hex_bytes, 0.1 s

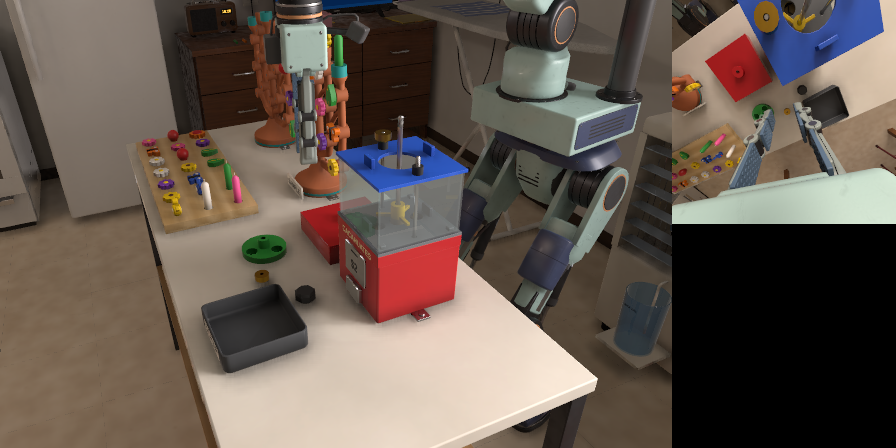R -55 329 803, -1 100 -1, 19 -1 -98, 36. Base. Camera 578, -1 51 86, 100 3 0

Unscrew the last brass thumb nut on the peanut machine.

8DC7EA76E8168049E7BD7800800800
